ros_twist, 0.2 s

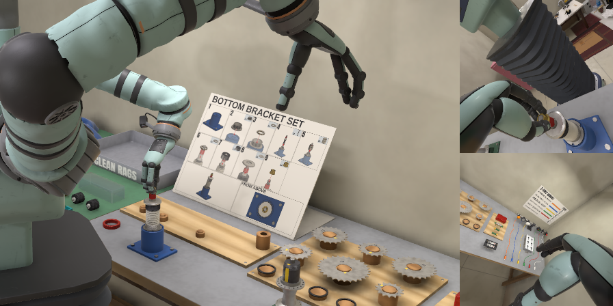R 332 -429 588, 0 0 -100, 100 0 0, 81, tips 13 -10 103, 18 89 104, 3 90 105. L 366 309 163, 1 -1 -100, 65 76 0, 7, tips 13 -29 104, 20 -49 105, 5 -50 105. Base. Camera -165 -1240 858, 40 85 -35, 91 -41 5

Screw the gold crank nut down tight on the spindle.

right_twist: {linear: {x: -0.001, y: -0.002, z: 0.001}, angular: {x: 0.00, y: 0.00, z: 0.00}}
right_gripper: {position: 0.081}
right_thumb: {thumb_x: 0.000, thumb_y: 0.000, thumb_z: 0.000}
right_index: {index_x: 0.000, index_y: 0.000, index_z: 0.000}
right_middle: {middle_x: 0.000, middle_y: 0.000, middle_z: 0.000}
left_twist: {linear: {x: 0.000, y: 0.000, z: 0.000}, angular: {x: 0.01, y: 0.01, z: -2.11}}
left_gripper: {position: 0.000}
left_thumb: {thumb_x: 0.000, thumb_y: 0.000, thumb_z: 0.000}
left_index: {index_x: 0.000, index_y: 0.000, index_z: 0.000}
left_middle: {middle_x: 0.000, middle_y: 0.000, middle_z: 0.000}
cmd_vel: {linear: {x: 0.000, y: 0.000}, angular: {z: 0.00}}
